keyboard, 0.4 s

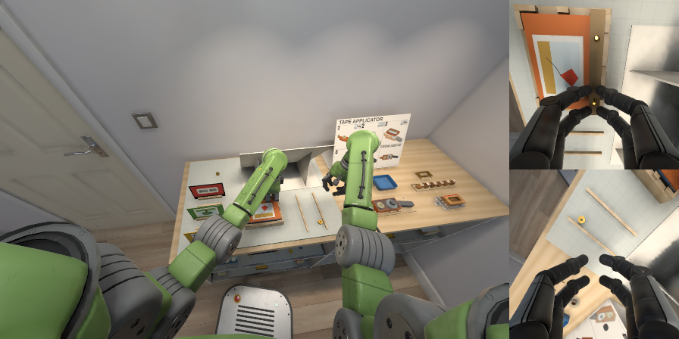R 332 606 392, 0 100 0, -74 0 67, 15, tips 18 -16 147, 18 15 146, -18 15 146, -18 -15 146. L 70 693 405, 1 100 1, -14 -1 99, 3, tips 19 9 145, 18 -10 146, -18 -11 146, -18 11 146. Base. Head 7 51. Camera 782, 0 77 63, 100 0 0

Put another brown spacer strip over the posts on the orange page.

R> d4 r10 s2 e34 L> a2 r13 q1 z12 thumb 0 5 1 index 0 -6 2 middle 0 -6 2 ring 0 6 2
